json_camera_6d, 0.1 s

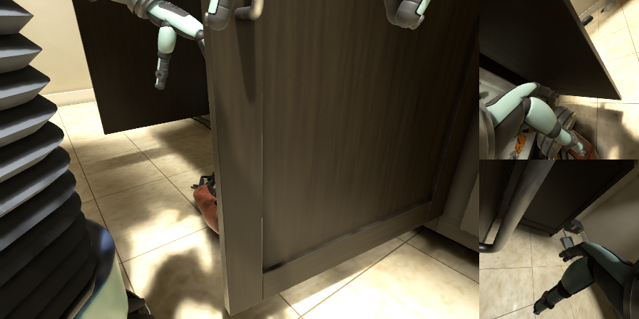R 36 -83 162, 3 91 42, 98 5 -19, 81, tips 13 -10 103, 18 89 104, 3 90 105. L -73 -116 447, 3 91 42, -98 -4 17, 81, tips 13 10 103, 18 -89 104, 3 -89 105. Camera 494, -3 -91 -42
{"right": {"position": [0.036, -0.083, 0.162], "rotation": [0.196, -0.419, 0.887, 0.980, 0.054, -0.191], "gripper": 0.081, "thumb": [0.013, -0.010, 0.103], "index": [0.018, 0.089, 0.104], "middle": [0.003, 0.090, 0.105]}, "left": {"position": [-0.073, -0.116, 0.447], "rotation": [-0.175, 0.415, -0.893, -0.984, -0.041, 0.173], "gripper": 0.081, "thumb": [0.013, 0.010, 0.103], "index": [0.018, -0.089, 0.104], "middle": [0.003, -0.089, 0.105]}}

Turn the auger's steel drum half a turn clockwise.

{"right": {"position": [0.036, -0.083, 0.162], "rotation": [0.195, -0.420, 0.886, 0.980, 0.054, -0.191], "gripper": 0.081, "thumb": [0.013, -0.010, 0.103], "index": [0.018, 0.089, 0.104], "middle": [0.003, 0.090, 0.105]}, "left": {"position": [-0.058, -0.120, 0.489], "rotation": [-0.141, 0.404, -0.904, -0.990, -0.028, 0.141], "gripper": 0.081, "thumb": [0.013, 0.010, 0.103], "index": [0.018, -0.089, 0.104], "middle": [0.003, -0.089, 0.105]}}
